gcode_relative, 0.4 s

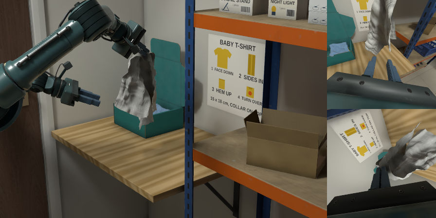R 649 -26 418, 80 25 -55, -59 15 -79, 2. L 509 72 249, 84 -38 -39, -47 -86 -18, 30. Base. Camera -283 -1379 754, 57 76 -31, 80 -60 -1

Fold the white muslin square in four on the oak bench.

T1 G91 G1 X5.9 Y-1.4 Z0.3
T2 G91 G1 X9.0 Y-14.6 Z7.1 A-8.6 B1.5 C0.4 S30.2
